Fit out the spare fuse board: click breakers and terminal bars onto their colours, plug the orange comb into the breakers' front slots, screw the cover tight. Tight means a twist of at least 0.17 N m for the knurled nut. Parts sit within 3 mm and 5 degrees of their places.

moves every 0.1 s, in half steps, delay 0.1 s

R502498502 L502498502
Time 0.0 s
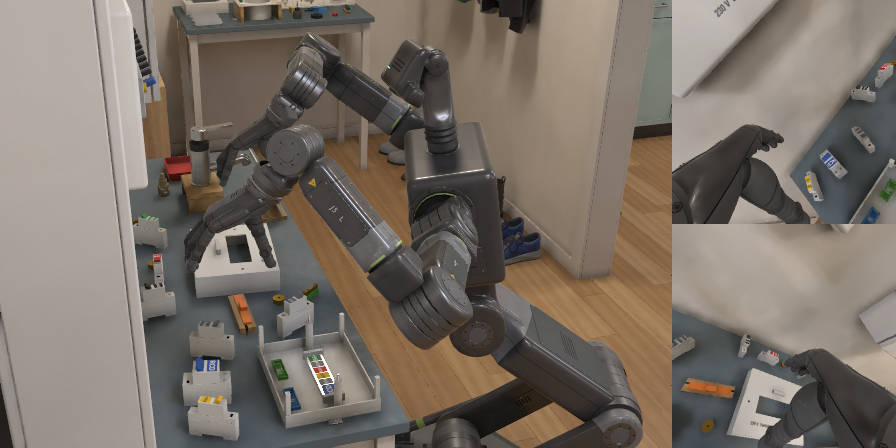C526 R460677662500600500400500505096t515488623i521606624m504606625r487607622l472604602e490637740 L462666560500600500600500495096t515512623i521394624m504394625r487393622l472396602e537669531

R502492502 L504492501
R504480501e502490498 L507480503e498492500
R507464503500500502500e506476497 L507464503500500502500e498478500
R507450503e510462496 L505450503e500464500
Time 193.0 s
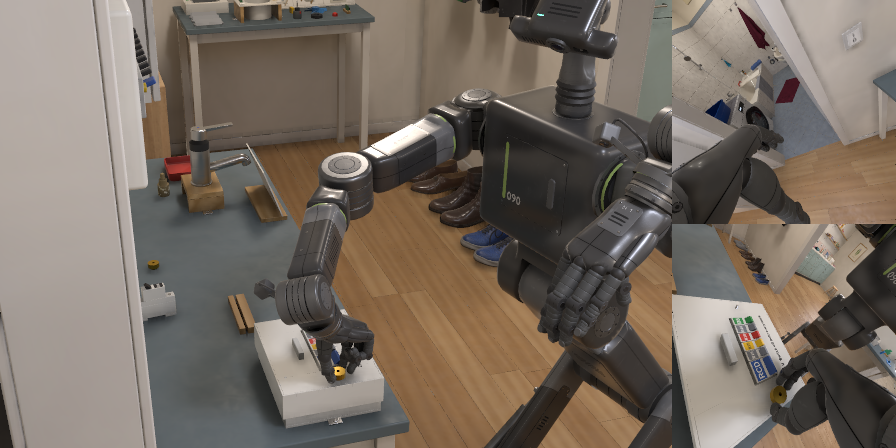C526 R504720562501600500553500585025t515527624i523566625m507567625r490540566l478539560e507657611 L574631468500600500585500552096t515512623i521394624m504394625r487393622l472396602e647638487

R497498505500490502500m500498499
R499498504500502502500t501510497i499495498m499496498r500500498l501500498
R500498502500536502500t502519494i499491497m499492496r500500497e499498504
R500498502500580502500t502522493i499490497m499491497l501501497
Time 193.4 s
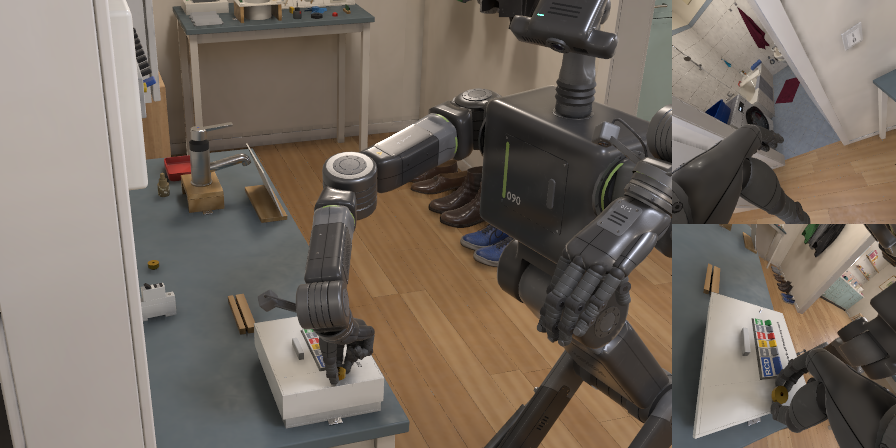C526 R503720562500600500539500592019t515529624i523563625m506563624r490540565l479539559e508656610 L573631468500600500585500552096t515512623i521394624m504394625r487393622l472396602e647638487

R499496504500610500500r500500497l501500497
R501498504498618500500i498489496m500492497r500500497e458518564
R501498504498618500500t503520493m500491496r500500497l500500498
R501498504498616500500t504520493r500500497l500500498
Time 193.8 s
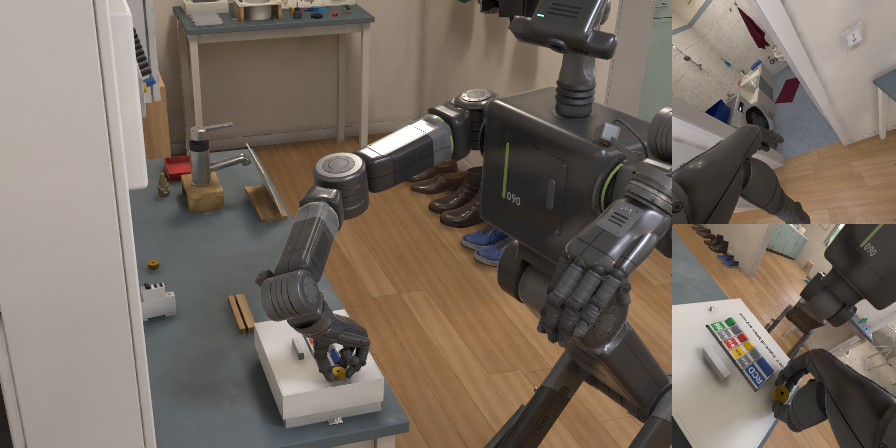C526 R503720562499600501591501541016t514531624i524562625m506562624r490540561l479539556e501659622 L573631468500600500585500552096t515512623i521394624m504394625r487393622l472396602e647638487

R501498504498616498500e452512610
R501498504498618498500i498490497m500491497r500501497l500501498
R501498504500616500500
R501498504498616500500e476494606
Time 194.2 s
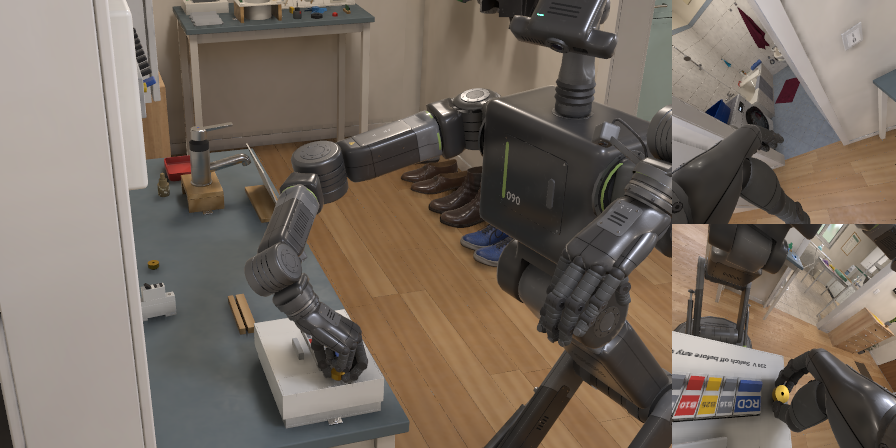C526 R503720562500600501593500462016t514531624i524562625m506562624r490540558l479540553e492661644 L573631468500600501585500552096t515512623i521394624m504394625r487393622l472396602e647638487

R503498504498606500500t505520493r500501498l500501498e481474589
R503498504498592500500
R503498504498580500500t504516495i499491497m500492497e491460540
R503494504498552500500t501506498i499497499m500497499r500500501l500500501
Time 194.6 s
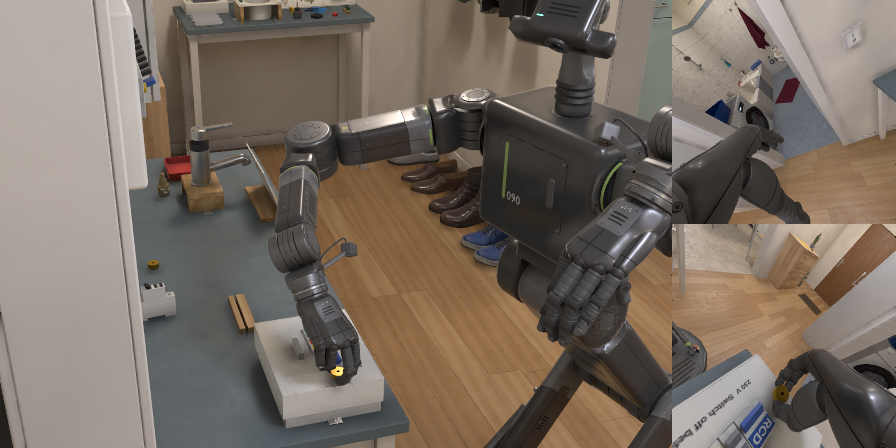C526 R503720562500600501553501415016t514531624i524562625m506562625r490541557l478541551e490657656 L574631468500600500585500552096t515512623i521394624m504394625r487393622l472396602e647638487

R503492504t499500500i500501500m500501500
Rt499499500m500501500
Rt500499500i500502500m500502500l500499501
Rt500498500i500502500m500502500
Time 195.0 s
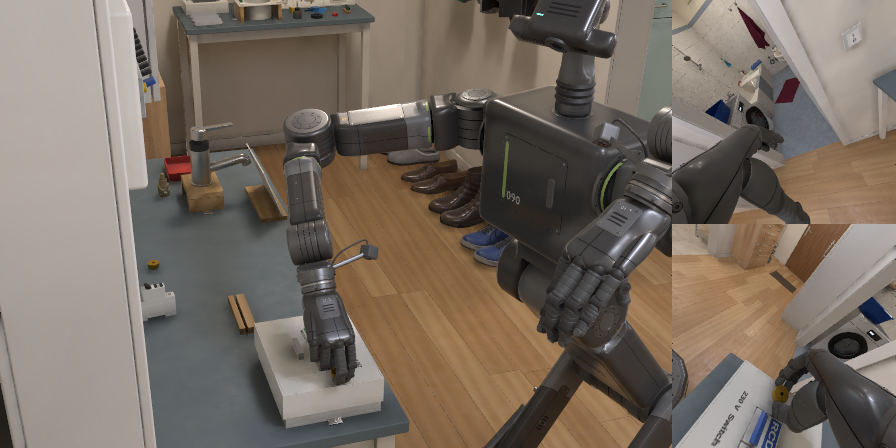C526 R503720562501600501532500405020t514529624i524564625m506564625r491541557l478541552e489654659 L573631468500600501585500552096t515512623i521394624m504394625r487393622l472396602e647638487

Rt500497500i500503500m500503500
hold
R500496502500488500500t501498500i500502500r500500502l501500501
R500492502500458500500m500501500r500498503l501500502
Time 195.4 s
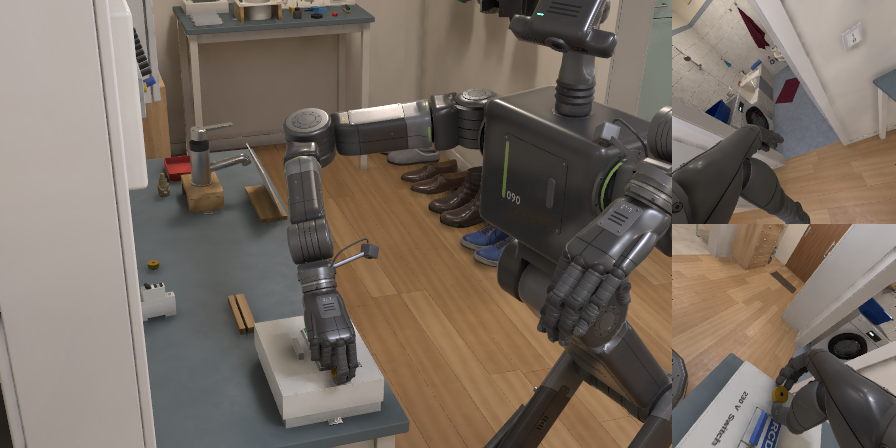C526 R503719562500600500532500405025t514527624i524567625m506567625r490541558l478540553e489653659 L574631468500600500585500552096t515512623i521394624m504394625r487393622l472396602e647638487

R500490502500432500500i500501500r500499506
R500492500500412500500m500501500l501498503
R500496500500398500500t501499501l501498503
R500498500500388500500r500500502
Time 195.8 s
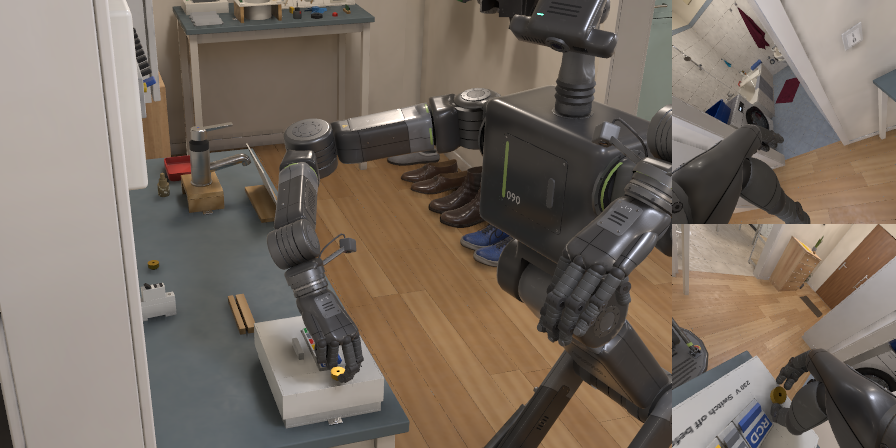C526 R503718562500600501573501432027t514526624i524568625m506568625r491540563l479539556e491659649 L573631468500600500585500552096t515512623i521394624m504394625r487393622l472396602e647638487

R502498502500382500500r500500502l500500502
R500498502500382500500e538490382
R500496502500384500500
R500498502500384502500l500500501
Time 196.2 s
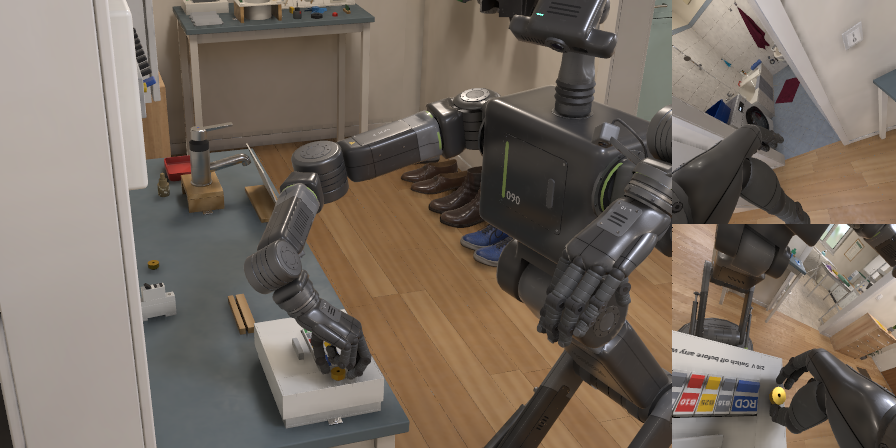C526 R503718561500600500600500506028t515525625i524568625m506569625r491540565l479538558e498659627 L573631468500600500585500552096t515512623i521394624m504394625r487393622l472396602e647638487

R501504504500382502500e555482405
R499508504500384502500t500502500i500499500m500499500
R496508503501384504500l500501501
R498506502501408504500t500505500i500495500m500495500
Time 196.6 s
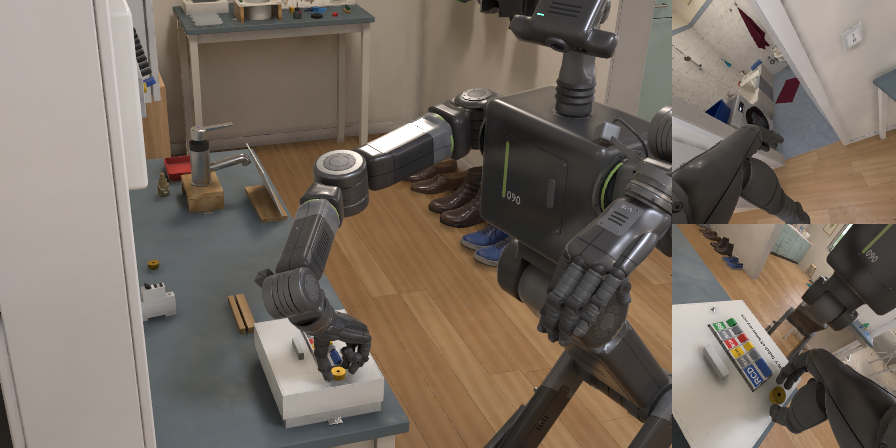C526 R504719561501600499572500570028t515525625i524568625m506568625r491540566l479538559e506656614 L574631468500600500585500552096t515512623i521394624m504394625r487393622l472396602e647638487

R498502502500448502500t500507498i499497499m500497499l500501500
Rt500503500i500498500m500498500
R499498504t500505499i500498500m500498500
Rt501512497i499494499m500495499r499500498l500500498
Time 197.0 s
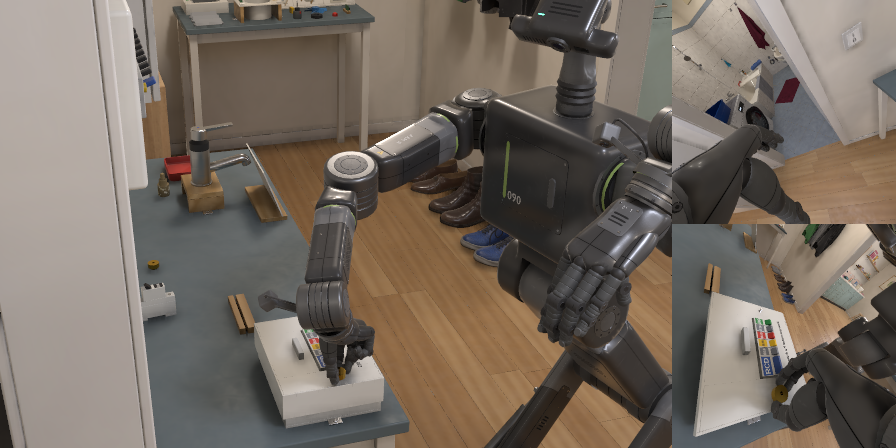C526 R503720561500600500536500593021t515529624i523565625m506565625r491540566l479539559e508656610 L574631468500600500585500552096t515512623i521394624m504394625r487393622l472396602e647638487

Rt502521493i499490497m499491496r500500497
R501498504500528500500t503522492i498490497m499491496l501500497e498498500
R501498504500574500500t503523492i499489497m499490496r500500497
R501498504500612500500m500491497r500500497l501501498
